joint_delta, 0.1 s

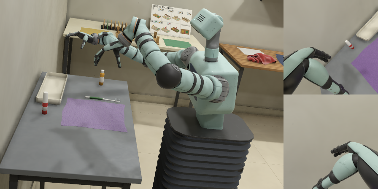R joints 53 53 -14 79 87 -32 48, 706 -277 273, 49 80 -34, 85 -35 40, 81, tips 13 -10 103, 18 89 104, 3 90 105. L joints 103 61 -56 103 115 -116 102, 531 142 315, 0 0 -100, -100 0 0, 81, tips 13 10 103, 18 -89 104, 3 -90 105. Torso joints 226. Base. Camera 583 1605 811, -13 -91 -38, -98 8 16

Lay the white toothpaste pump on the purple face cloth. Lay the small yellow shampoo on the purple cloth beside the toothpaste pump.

R502469552495698375582500t500500500i500500500m500500500 L501500500500501499500500
